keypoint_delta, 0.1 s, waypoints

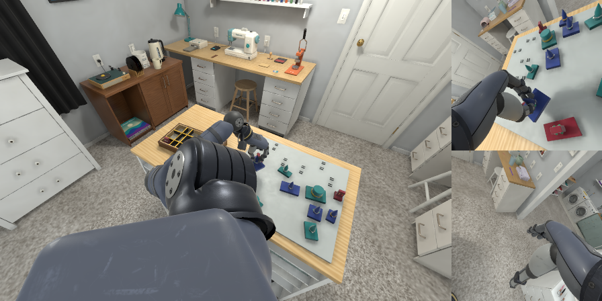R 459 248 -108, 0 100 0, 98 0 19, 96, tips 15 -12 123, 21 106 124, 4 106 125, -13 107 122, -28 104 102. L 135 582 510, 1 100 0, -100 1 -7, 9, tips 15 -34 124, 24 -57 125, 7 -59 125, -10 -41 57, -21 -40 52. Base. Head 79 46. Camera 1541, 0 72 69, 100 0 0

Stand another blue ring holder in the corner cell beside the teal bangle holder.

R500499501 L437488562508500495490500501t501490497i499505498m500505498r500500500l500499499 B500500500 E496502
